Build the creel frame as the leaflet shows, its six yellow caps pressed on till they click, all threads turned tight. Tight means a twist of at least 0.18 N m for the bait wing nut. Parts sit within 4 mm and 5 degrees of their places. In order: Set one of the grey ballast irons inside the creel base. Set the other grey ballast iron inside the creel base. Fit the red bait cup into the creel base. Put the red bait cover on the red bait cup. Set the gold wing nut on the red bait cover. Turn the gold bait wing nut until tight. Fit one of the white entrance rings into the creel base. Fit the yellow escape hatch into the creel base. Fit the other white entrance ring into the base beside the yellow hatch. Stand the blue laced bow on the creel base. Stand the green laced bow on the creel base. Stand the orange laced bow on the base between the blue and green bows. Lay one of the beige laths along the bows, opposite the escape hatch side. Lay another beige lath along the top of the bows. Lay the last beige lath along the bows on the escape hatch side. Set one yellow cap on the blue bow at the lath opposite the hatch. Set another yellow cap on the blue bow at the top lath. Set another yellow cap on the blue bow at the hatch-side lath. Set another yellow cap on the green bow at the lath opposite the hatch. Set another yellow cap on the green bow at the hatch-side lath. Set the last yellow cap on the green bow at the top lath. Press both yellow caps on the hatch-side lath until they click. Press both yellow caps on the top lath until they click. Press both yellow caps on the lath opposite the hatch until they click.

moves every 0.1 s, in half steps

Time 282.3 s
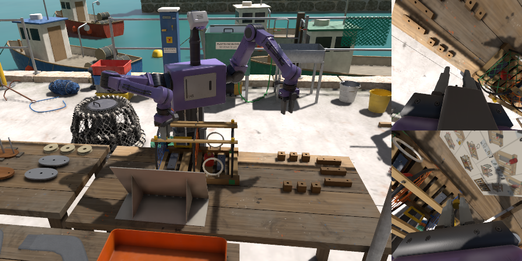C528 R464686586499600499440499420017e392625629 L618676626501600500405501468034e582583691

R636492560501474496500
R636492560503474497500
R636490560503476497500
R636490560503476499500
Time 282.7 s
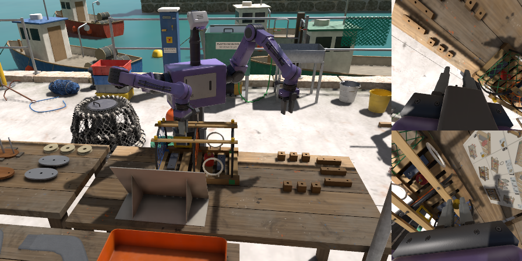C528 R485685595499600499452499413017e407618621 L618676626501600500405501468034e582583691

R636490560501476498500
R638490560501474498500
R638492560501474498500
R638492560503474499500
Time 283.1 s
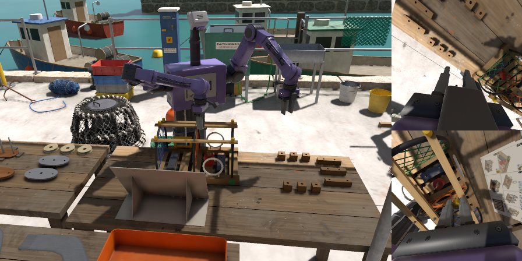C528 R507683604499600499464499407017e425613615 L618676626501600500405501468034e582583691

R635490562503476499500
R635490562503476499500
R635490562501476496500
R636492560501474496500
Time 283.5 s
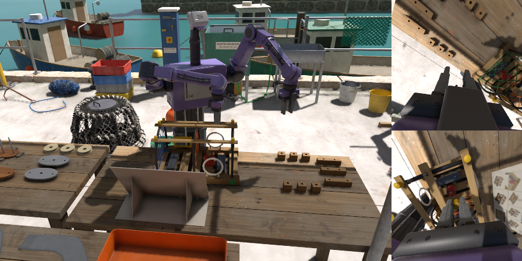C528 R529681614499600500477499403017e447611614 L618676626501600500405501468034e582583691

R630496558501476496500
R602514548501482498500
R569530532501488498500
R534532518
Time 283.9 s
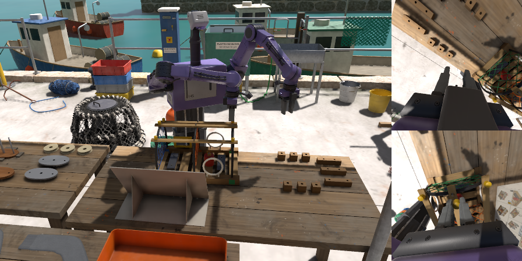C528 R546682622499600499488499401017e464613616 L619676626500600500405500468034e582583691

hold
R503508503
hold
hold
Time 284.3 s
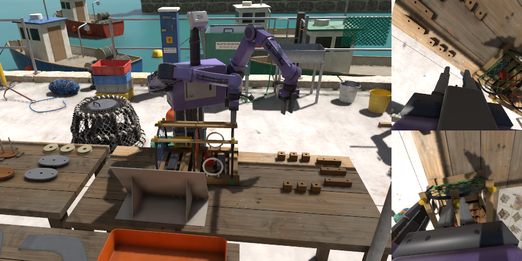C528 R548685622500600500489500401017e466614616 L618676626500600500405501468034e582583691

hold
hold
hold
R498502499
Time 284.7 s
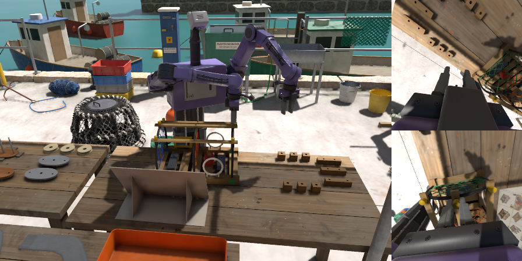C528 R548685623500600500489500401017e466614616 L618676626500600500405500468034e582583691

hold
hold
hold
R497502501
R497504503
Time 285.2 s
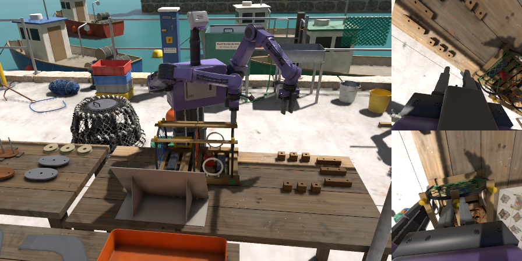C528 R548685623500600500489500401017e466615616 L618676626500600500405500468034e582583691

R497510503
R499514504
R499520502
R500522500
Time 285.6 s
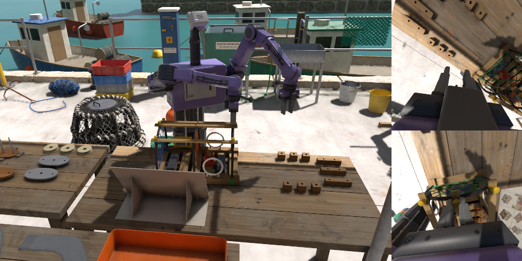C528 R548688623500600500489500401017e466615615 L618676626500600500405500468034e582583691

R500522500
R500516500
R500510500
hold
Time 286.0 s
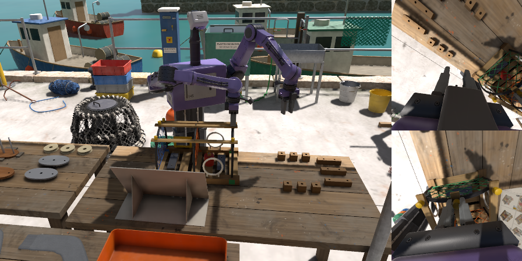C528 R548690623500600500489500401017e466617615 L618675626500600500405500468034e582583691

hold
hold
R500504500502500501517
hold
hold
